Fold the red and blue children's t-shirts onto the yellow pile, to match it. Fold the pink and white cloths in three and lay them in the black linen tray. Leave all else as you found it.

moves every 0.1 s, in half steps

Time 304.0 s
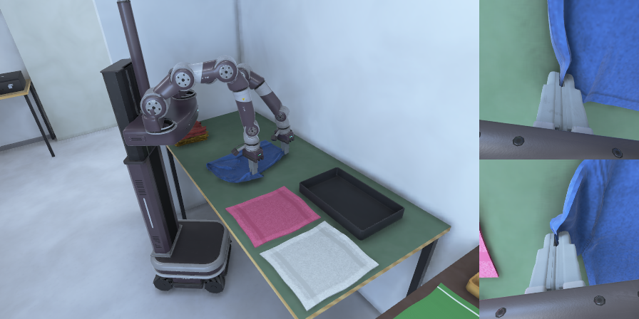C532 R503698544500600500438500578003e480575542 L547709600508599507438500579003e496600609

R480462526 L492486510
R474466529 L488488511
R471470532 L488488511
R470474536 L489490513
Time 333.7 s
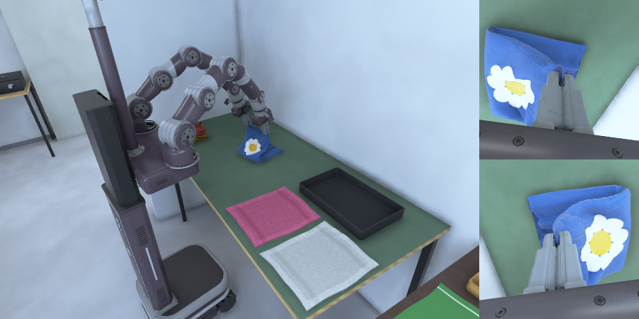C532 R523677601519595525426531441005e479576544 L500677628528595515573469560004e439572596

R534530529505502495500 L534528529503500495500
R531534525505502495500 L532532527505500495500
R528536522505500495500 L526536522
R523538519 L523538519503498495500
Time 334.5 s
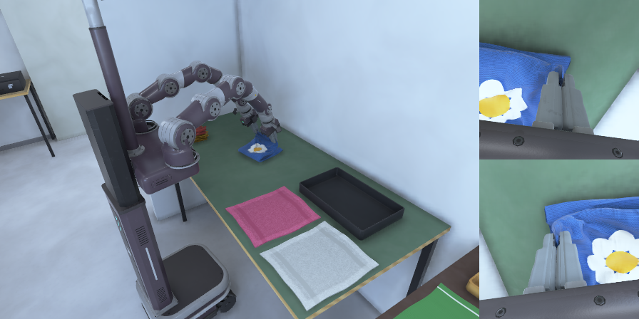C532 R534695610525592530427538443005e485597550 L511695636534592518571462559004e446592602

R508546508505500497500 L508546508503500495500
R507542504 L505542505503500495500
R504530501503500497500 L502530501
R500518500 L500518500501500498500
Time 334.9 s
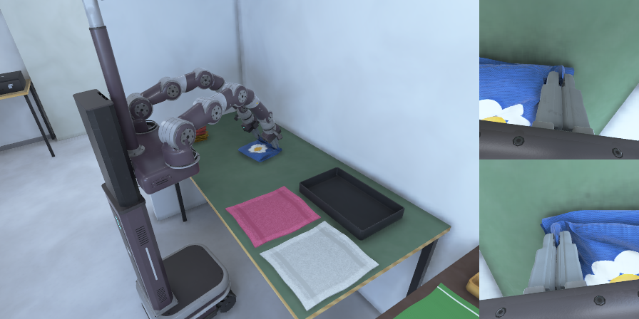C532 R536703611526591532428540444005e487605551 L513703638536591520570460559004e448600603

R498508499 L498508499
hold
hold
hold
L500498498
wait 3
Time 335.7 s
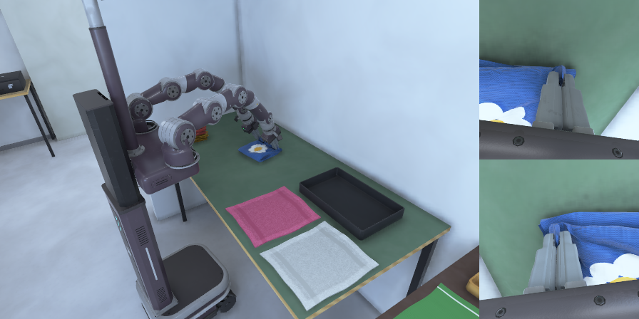C532 R536704611526591532428540444005e487606551 L513704638536591520570459559004e448602603

R501502496 L500500498
R503504495 L499502496
R505504495 L501504496
R505502495
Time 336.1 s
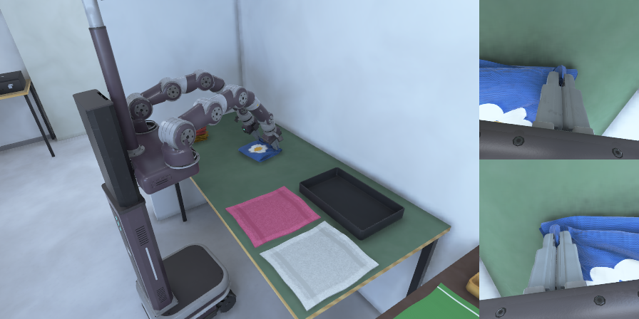C532 R537705610526591532428540444005e487607551 L513705637536591520570459559004e449602603

L500500498
hold
hold
hold
hold
hold
L498498499
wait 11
R500498500500500498523 L498498500502500500524
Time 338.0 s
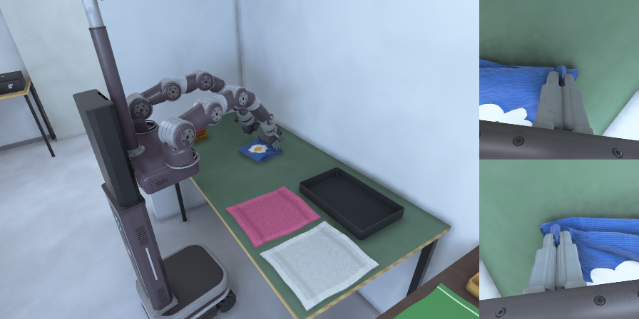C532 R537705610526591532428541444005e487608551 L513705637536591520570459559004e449603603

R502498501 L500496502
R505496503 L505494505
R508492506 L508494506
R510492508 L510494508
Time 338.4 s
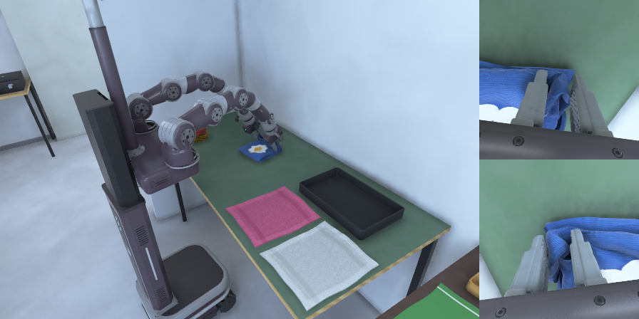C532 R538704611527591532428541444028e487609551 L514705638536591520570459559028e449603603

R513494509 L513494511
R513496509 L513494511
R513496511 L513494509
R515496511 L513496509
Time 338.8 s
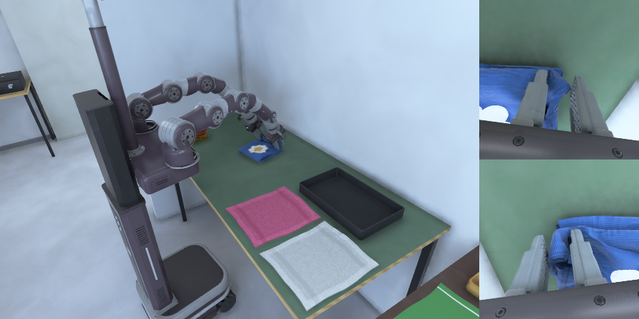C532 R541704614527591532428541444028e488614551 L517704641536591520570459559028e449607603

R513498509 L513496511
R513496511 L513498511
R513496511 L513496511
R513498509 L511496510
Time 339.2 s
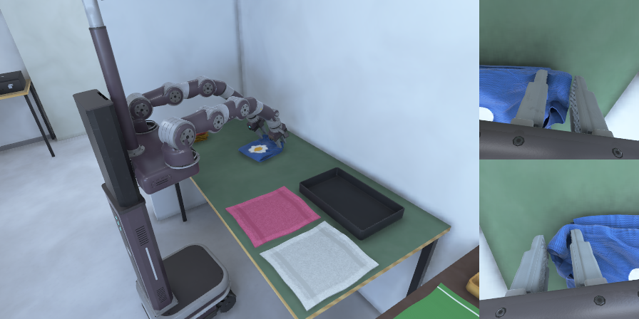C532 R545704617527591532428541444028e488621550 L521704644536591520570459559028e449611604

R510498508 L508498508
R505498503 L505498505
Re496550493 L502498501
L500496500
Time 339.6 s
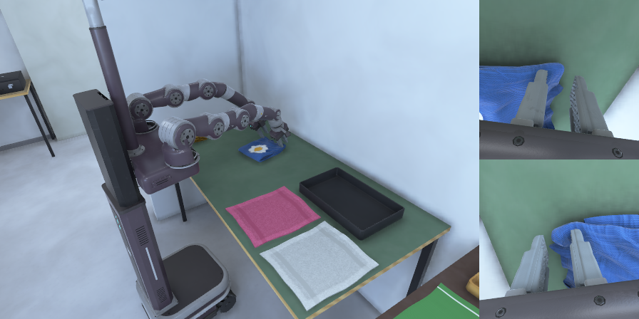C532 R547704618527591532428541444028e487633549 L523704645536591520570459559028e449614605

hold
R497496497
hold
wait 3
R497490497500500500522e500484502 L498490499500500500522
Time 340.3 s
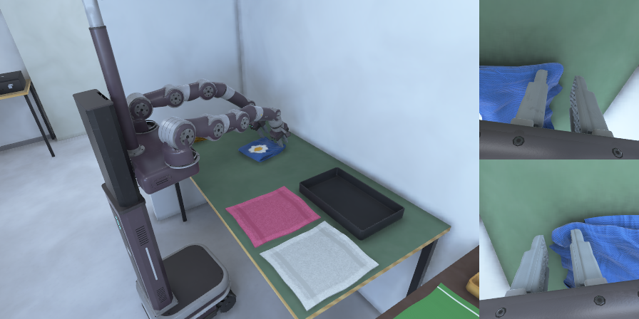C532 R547704618527591532428541444028e487634549 L523704645536591520570459559028e449615605

R497482497 L498482499
R495468495 L498470499
R494458493 L498458499
R494452491 L493452498
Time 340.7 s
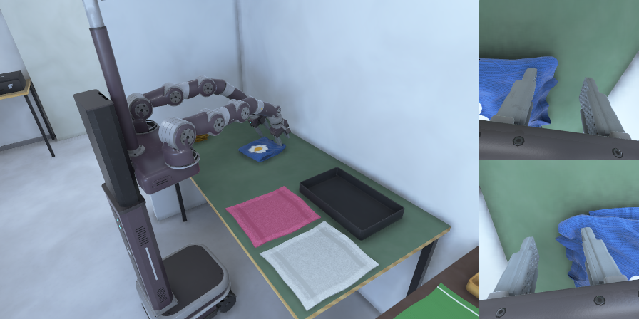C532 R547698618527591532428541444050e489622550 L523698645537591520570459558050e449609604

R493452487 L487452497
R492454477 L479454497
R489456466 L466458496
R486458454 L456460497
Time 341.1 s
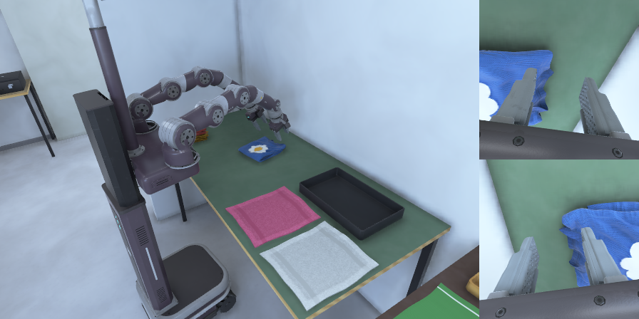C532 R546688614527591532428541444050e489604549 L519689645537591520570459559050e447597604

R484464446 L448462497
R484470446 L443470496
R485478448 L448478497
R488486462 L460486498
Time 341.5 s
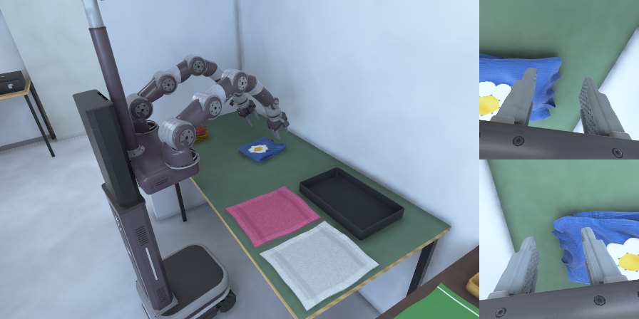C532 R543682603527591532428542444050e488588544 L507682645537591520570458558050e441584604

R492492475 L475492498
R497496488 L487496499
hold
hold
